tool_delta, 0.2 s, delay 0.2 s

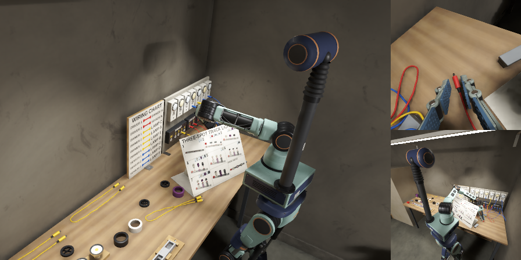R 301 1002 1667, 59 78 21, 35 -1 -94, 25. Base. Camera 1036, 5 48 88, 99 -10 0

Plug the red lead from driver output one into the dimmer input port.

R493500512501500500500
